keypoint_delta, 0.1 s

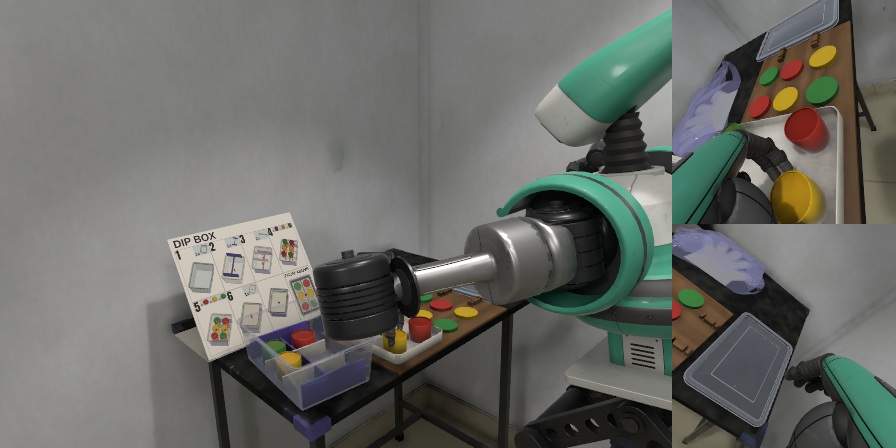R 560 342 1238, 0 100 1, -66 -1 75, 96, tips 15 -12 123, 21 106 124, 4 106 125, -13 107 122, -28 104 102. L 102 493 954, 1 100 0, -26 0 -97, 49, tips 15 -14 125, 24 -79 126, 6 -78 125, -10 -40 66, -22 -39 59. Base. Camera 1341, -1 24 97, 100 5 0

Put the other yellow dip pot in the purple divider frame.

R500500500t500500500i500500500m500500500r500500500l500500500 L500497500503499515495499483t501486497i499506499m500504498r500500498l501499498 B500500500
